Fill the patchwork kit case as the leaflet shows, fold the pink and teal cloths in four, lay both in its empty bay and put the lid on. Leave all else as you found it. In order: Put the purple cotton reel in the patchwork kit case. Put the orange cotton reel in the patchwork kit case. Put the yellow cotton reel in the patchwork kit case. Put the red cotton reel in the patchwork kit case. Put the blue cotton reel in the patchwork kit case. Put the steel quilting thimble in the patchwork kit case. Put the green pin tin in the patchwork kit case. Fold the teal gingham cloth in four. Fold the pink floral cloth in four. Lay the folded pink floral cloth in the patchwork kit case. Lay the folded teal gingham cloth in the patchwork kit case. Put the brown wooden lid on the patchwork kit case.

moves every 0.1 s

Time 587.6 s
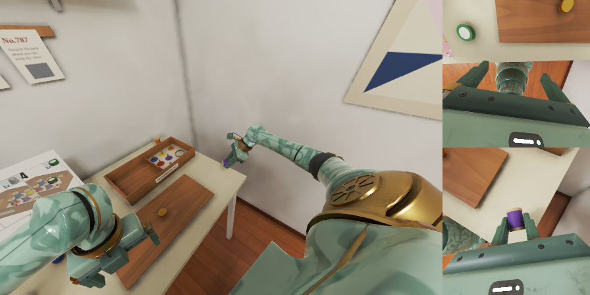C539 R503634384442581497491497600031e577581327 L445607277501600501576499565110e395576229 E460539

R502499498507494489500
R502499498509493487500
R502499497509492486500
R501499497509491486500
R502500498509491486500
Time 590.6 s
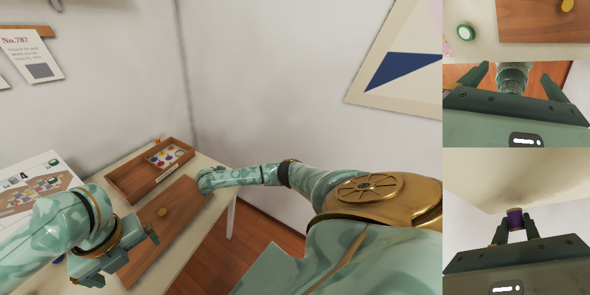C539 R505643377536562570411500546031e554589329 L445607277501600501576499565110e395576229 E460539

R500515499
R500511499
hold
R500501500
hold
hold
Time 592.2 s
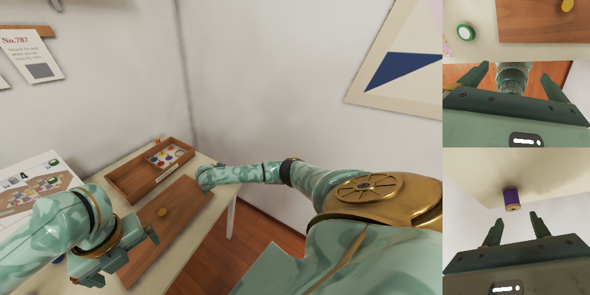C539 R505636377536562570411500546056e555589330 L445607277501600501576499565110e395576229 E460539

R502478502498502501500
R501489501495503504500
R501496500492504507500
R501499499489506509500
R500499498487507511500e504491505
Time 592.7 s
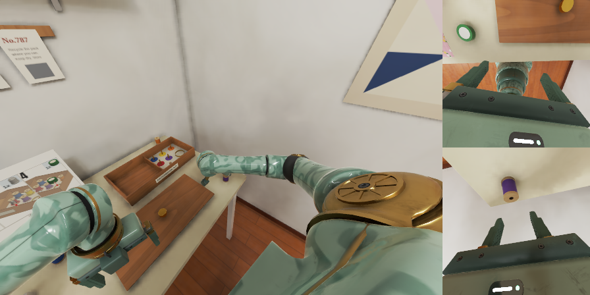C539 R505632377533575558415497552056e557586331 L445607277501600501576499565110e395576229 E460539

R500499498486508511500
R500500498486508511500
R499500498485507511500
R499499498486507511500
R500499498486508511500
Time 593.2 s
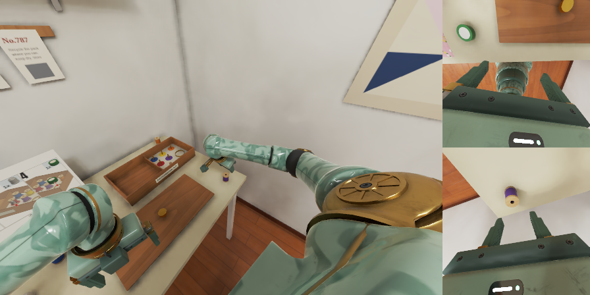C539 R504632376522592533424496565056e560582333 L445607277501600501576499565110e395577229 E460539

R500499498486508512500
R499499498486507512500
R499499498486507511500
R499499499487507510500
R499499499489506509500
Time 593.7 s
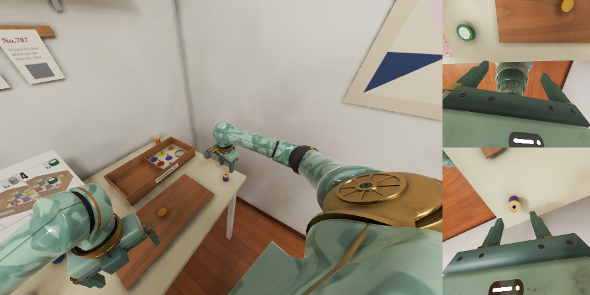C539 R504631375506600507434499575056e562579334 L445607277501600501576499565110e395577229 E460539

R499499498492504507500
R500499499495503505500
hold
hold
hold
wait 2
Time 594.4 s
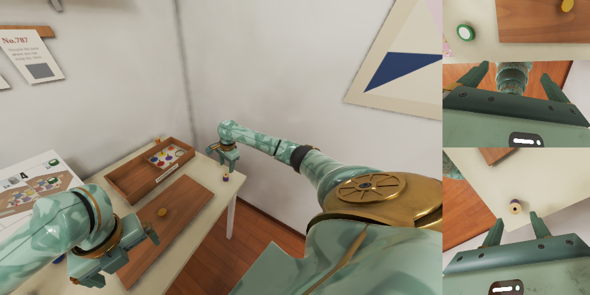C539 R504631375500600500436500577056e563579334 L445607277501600501576499565110e395577229 E460539

R500504499
R499509498
R498517497
R498522497
R499524498
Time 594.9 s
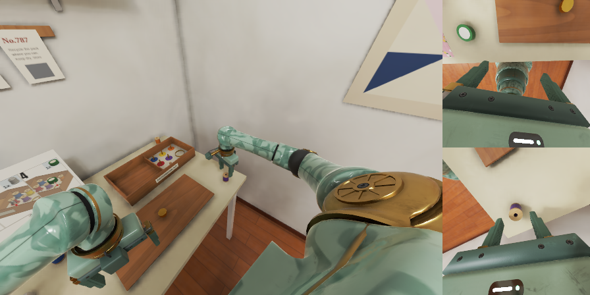C539 R503640374500600500437500577056e562583332 L445607277501600501576499565110e395577229 E460539

R500522499500500500500
R500518499
R500512500
R500506500
hold
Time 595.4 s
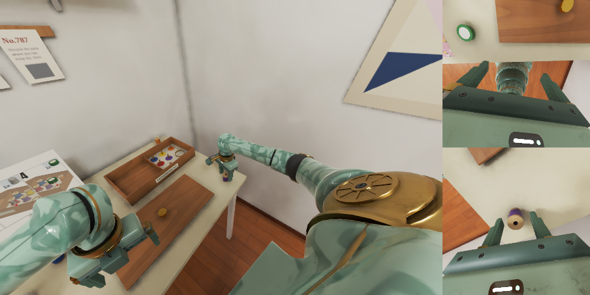C539 R503646374500600500437500577056e560585331 L445607277501600501576499565110e395577229 E460539

hold
hold
hold
R500499499500500500469
hold
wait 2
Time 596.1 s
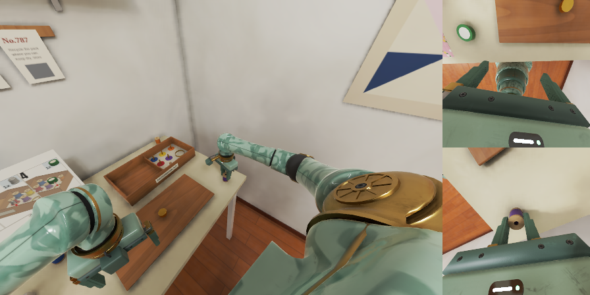C539 R503646374500600500436500577030e561585331 L445607277501600501576499565110e395577229 E460539

hold
R501500500500500500494
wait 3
R500495500
R500488500
R500476500
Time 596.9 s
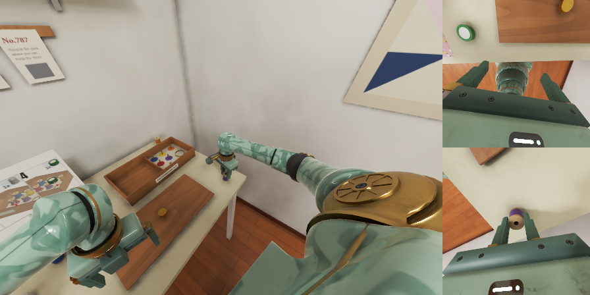C539 R503644374500600500436500577030e561584331 L445607277501600500576499565110e395577229 E460539

R500466499
R503457496
R508453491
R514455484
R519460478
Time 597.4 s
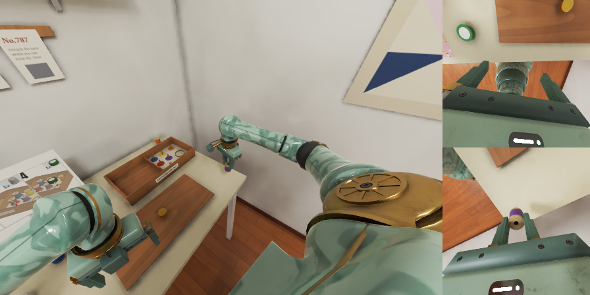C539 R506623371500600501436499577030e569574335 L445607277501600500576499565110e395577229 E460539

R520466476
R519473478
R514482483
R509489489
R504495494
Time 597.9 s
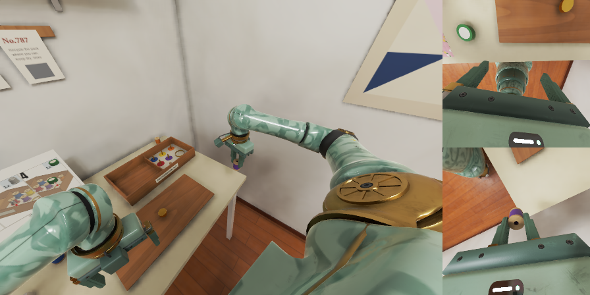C539 R514610361500600501436500577030e580564334 L445607277501600501576499565110e395577229 E460539

hold
hold
R500500500
hold
B501498505
B502495513
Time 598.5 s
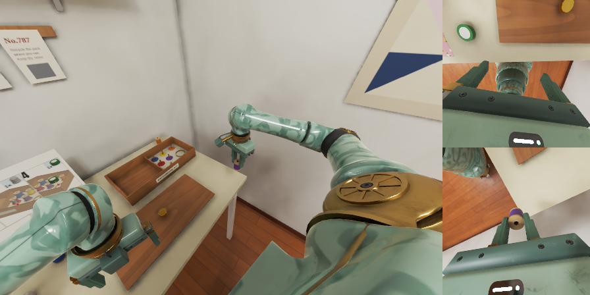C539 R514610361500600500436500577030e581564333 L445607277501600501576499565110e395577230 E460539

B503491523
B505488533
B507484542
B508481550
B510478558
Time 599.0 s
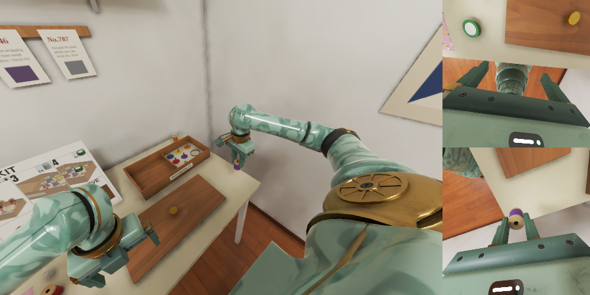C539 R514610361500600500436500577030e583564331 L445607277501600501576499565110e395577231 E460539

B511476565
B512474571
B513472576
B514471579
B514470582
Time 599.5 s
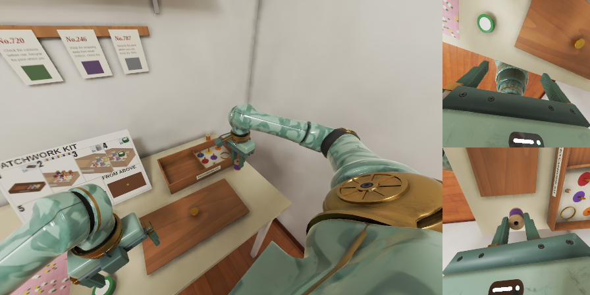C539 R514610361500600500436500577030e583564330 L445607277501600501576499565110e394577231 E460539

B515469585
B515469584
B515469583
B514470581
B513471579
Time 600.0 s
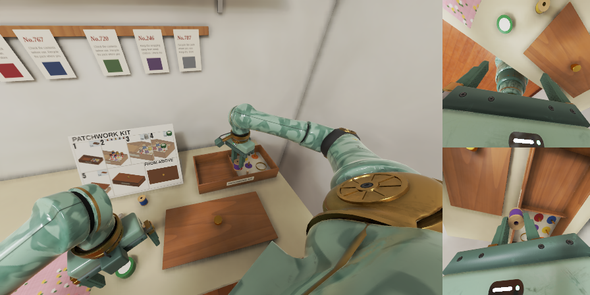C539 R514610361500600500436500577030e583564330 L445607277501600501576499565110e394577231 E460539

B513473574
B512475568
B511477562
B509479556
B507482547
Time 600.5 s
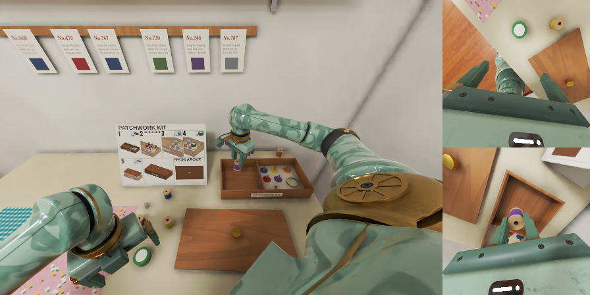C539 R514610361500600500436500577030e582564331 L445607277501600500576499565110e395577230 E460539

B506486538
B505490529
B503493519
B501496510
hold
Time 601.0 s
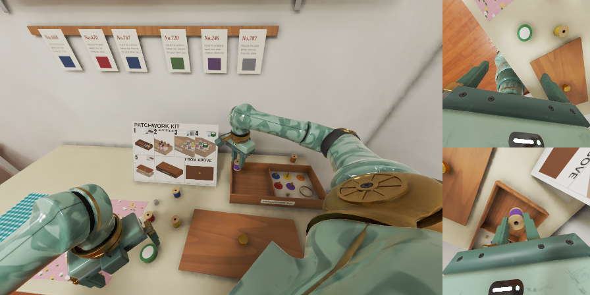C539 R514610361500600500436500577030e581564333 L445607277501600500576499565110e395577229 E460539

hold
hold
hold
hold
hold
E488499
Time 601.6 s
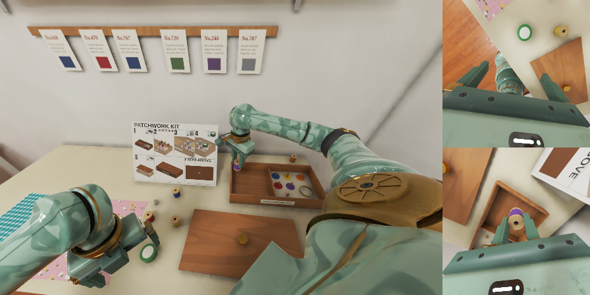C539 R513610361500600500436500577030e580564334 L444607276501600501576499565110e395577229 E459539

E462497
E431495
E407494
E403494
E421495
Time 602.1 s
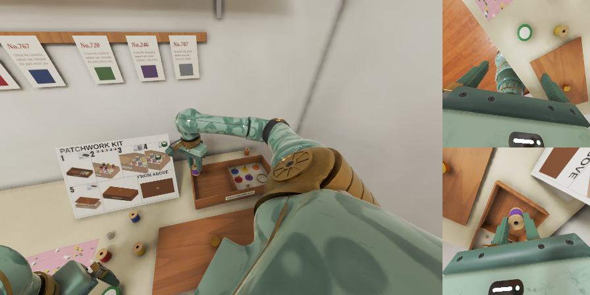C538 R464611358500600500412500548030e536564357 L431608253500600501547499588110e402577191 E438537

hold
hold
hold
hold
hold
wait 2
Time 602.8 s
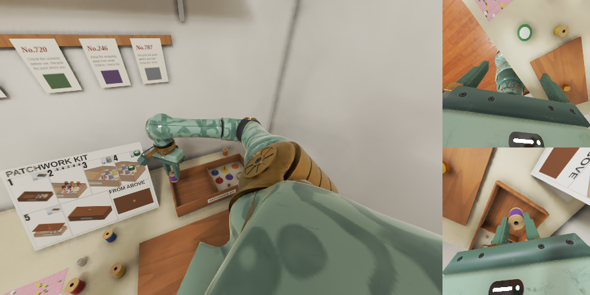C537 R449611353500600500407500537030e521564360 L428608245500600501536499593110e407577180 E431537

R505501502500502500500
R511502506500504500500
R522505511500507500500
R531507516500510500500
R539510521500514500500
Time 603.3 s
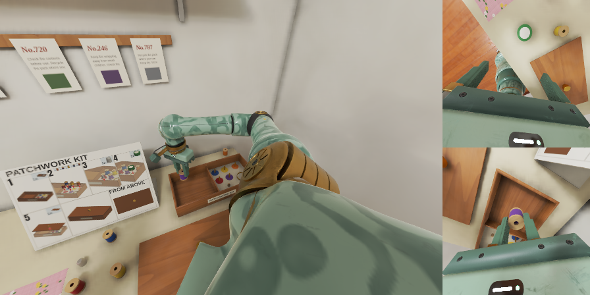C537 R461614359500600500414500551030e533556361 L428608245500600501536499593110e407577180 E431537

R545511524500516500500
R547512524500516500500
R547511524500516500500
R546511524500516500500
R545511524499516500500
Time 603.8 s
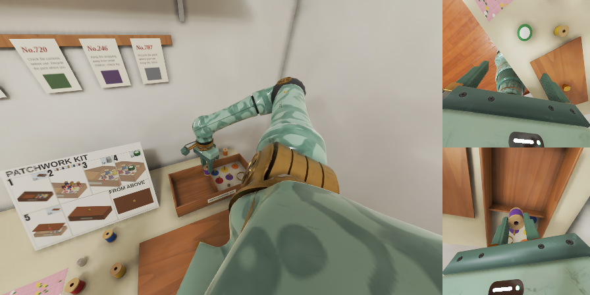C537 R483620371500600501430500572030e545533359 L428608245500600501536499593110e407577180 E431537

R545511524499516500500
R545511524500516500500
R542510522501515500500
R536509519501513500500
R526506513500509499500
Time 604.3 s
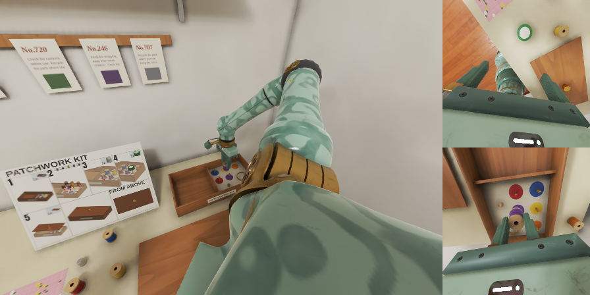C537 R505626383500600500452500588030e549522354 L428608245500600501536499593110e407577180 E431537

R516504508500505499500
R507502503500503500500
R502500500500501500500
hold
hold
hold
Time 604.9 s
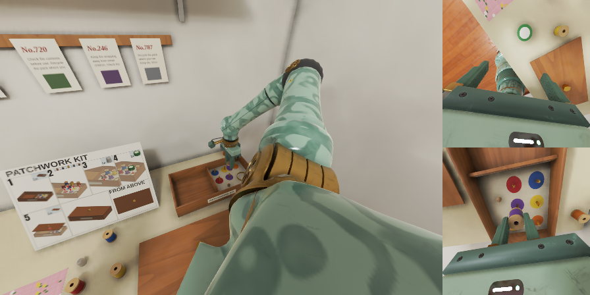C537 R507626384500600500454500589030e550522354 L428608245500600501536499593110e407577180 E431537

R500504501
R500510501
R501516502
R501519502
R501519501
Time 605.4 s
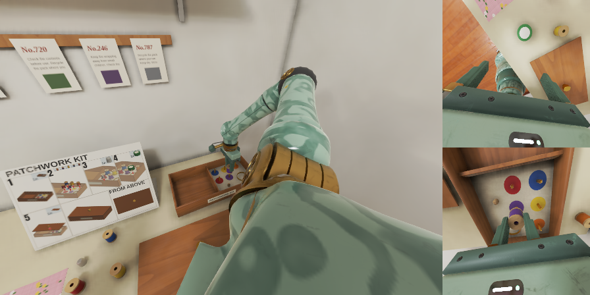C537 R507634385500600500454500589030e548526356 L428608245500600501536499593110e407577180 E431537

R501518500
R500517499
R500516500
R500514500
R500511499
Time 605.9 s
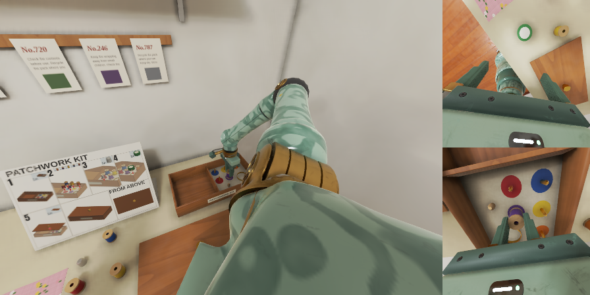C537 R507642385500600500454500589030e547533358 L428608245500600501536499593110e407577180 E431537

R500506499
hold
hold
R500500500500500500510
R500500500500500500508
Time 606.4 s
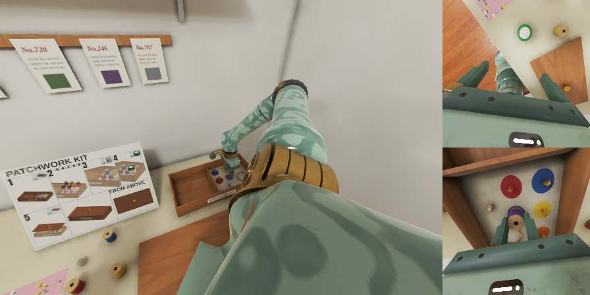C537 R507643385500600501454500589038e547534358 L428608245500600501536499593110e407577180 E431537

hold
hold
R501496500
R501490499
R500481500
R500471501
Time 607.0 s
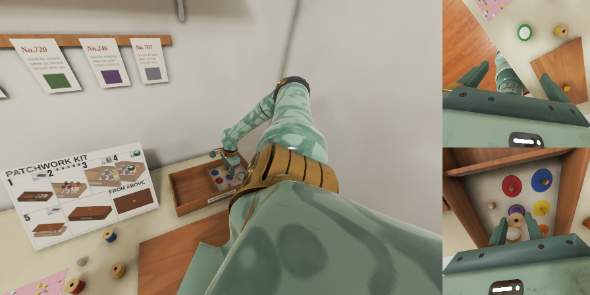C537 R507639385500600501454500589038e547531357 L428608245500600501536499593110e407577180 E431537

R500470504500501501500e509482493
R499477506500503501500e507489495
R499487509500506503500
R499492514500510504500
R498495519501513506500
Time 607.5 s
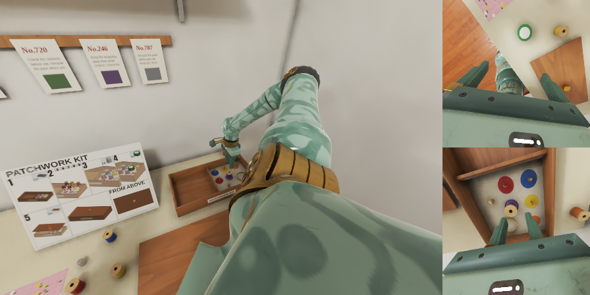C537 R506629389497600501462498593038e550526355 L428608245500600501536499593110e407578180 E431537

R498498523501515507500
R498500524501515506500
R498500520501512505500
R498500517501510505500
R499500517501512505500
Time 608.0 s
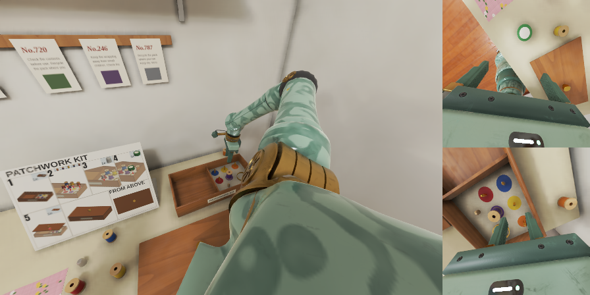C537 R505629400486599504485494599038e550529356 L428608245500600501536499593110e407578180 E431537

R499500519501514506500
R498499521501516507500
R497499524502517507500
R498500526502518507500
R498500526501518507500
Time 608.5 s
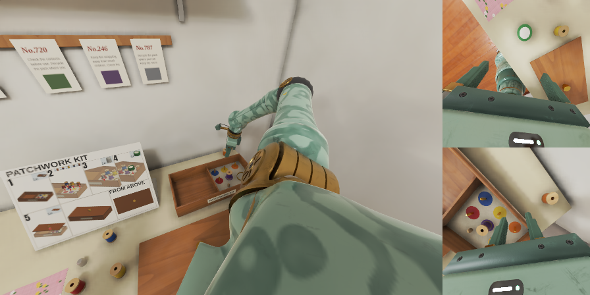C537 R504629414476596512519492598038e548534357 L428608245500600501536499593110e407578180 E431537

R498500527501517507500
R498501527502517508500
R498502527502517508500
R498503526502518507500
R498504526502518507500
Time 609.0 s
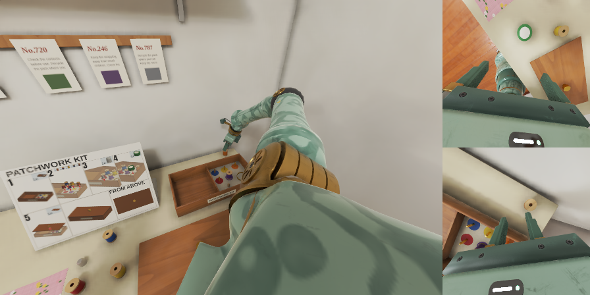C537 R503630426469593521546495589038e546541359 L428608245500600501536499593110e407578180 E431537

R499504525502517507500
R499504523501515507500
R499503518501512505500
R500502512501508503500
R500501507501505502500
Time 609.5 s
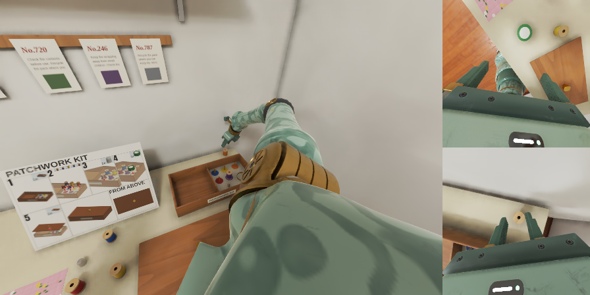C537 R502632437466589531566500575038e542548360 L428608245500600501536499593110e407577180 E431537

hold
hold
hold
hold
hold
R500503500500500500518
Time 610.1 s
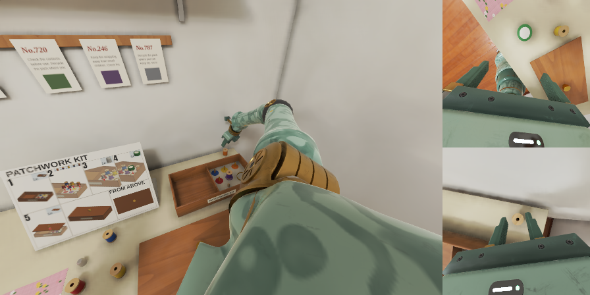C537 R502632438466588532568500573043e541549360 L428608245500600501536499593110e407578180 E431537

R499508500
R499515500
R499520501
R500523501
R500522500
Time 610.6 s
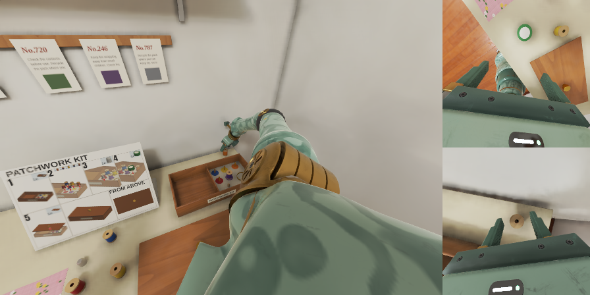C537 R502642438466588532568500573056e538556360 L428608245500600501536499593110e407578180 E431537

R500517499
R500511500
R500505500
hold
hold
R501499500
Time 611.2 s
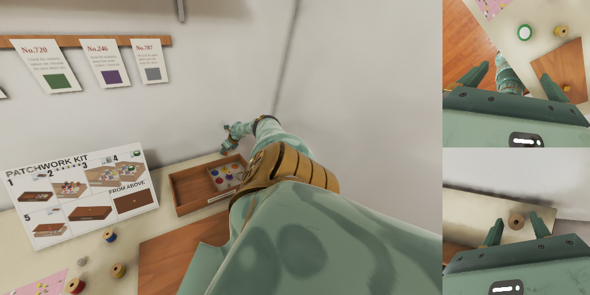C537 R502646438466588532568500573056e535562359 L428608245500600501536499593110e407578180 E431537

R501499500500500500469
hold
hold
hold
hold
R500500500500500500493
R500500500500500500504
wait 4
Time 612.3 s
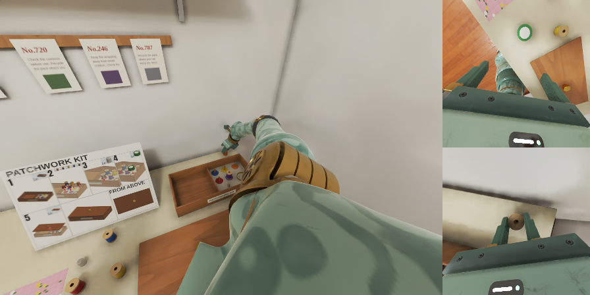C537 R502646438466588532568500573031e535562359 L428608245500600501536499593110e407578180 E431537

R500494499
R500487499
R501475500
R500465499
R496459493500499500500
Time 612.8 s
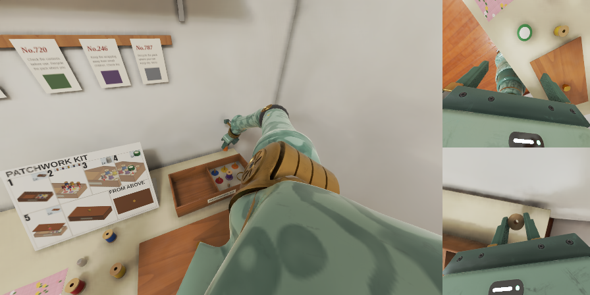C537 R502634438466588532568500573031e539553360 L428608245500600501536499593110e407577180 E431537

R491460484500498500500
R485470472500496501500
R480481462500494501500
R476489455499493500500
R474493453499493500500
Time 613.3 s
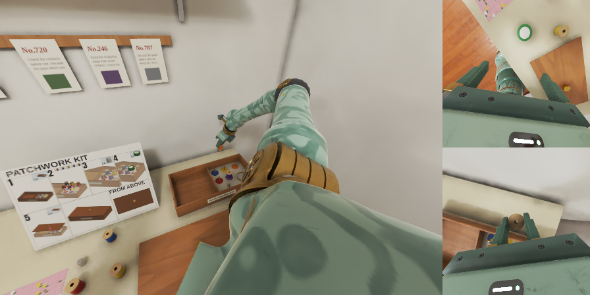C537 R491622418463588529561499580031e548531357 L428608245500600501536499593110e407577180 E431537

R474495452499493501500
R475495452499494501500
R474494452499494500500
R474494452500493500500
R474495452500493501500
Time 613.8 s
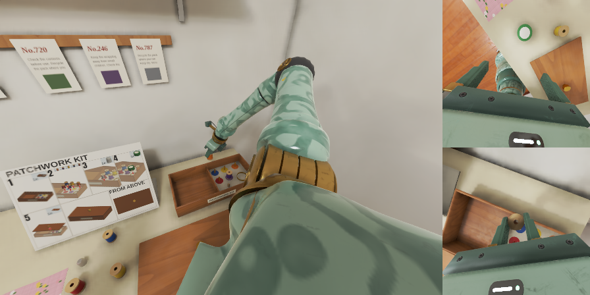C537 R478620393460588525551499586031e544519356 L428608245500600501536499593110e407577180 E431537

R474495452499493501500
R474495452499494500500
R474495453499494500500
R474494453500494501500
R474494453500493501500
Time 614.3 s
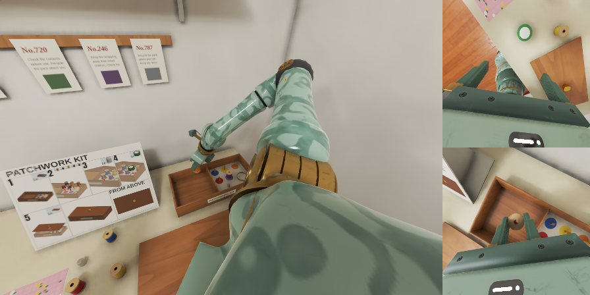C537 R466617371457588520542500591031e545522356 L428608245500600501536499593110e407577180 E431537

R477494458500494500500
R481495464499495500500
R487497474500497500500
R492498484500498500500
R496499493
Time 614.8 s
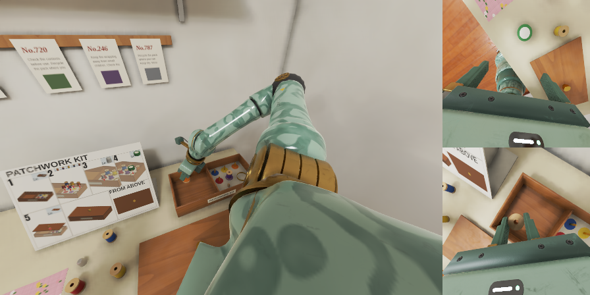C537 R458615357456588517536500593031e544531359 L428608245500600501536499593110e407577180 E431537

hold
hold
hold
B501502497
B504506487
R500499499 B508513472
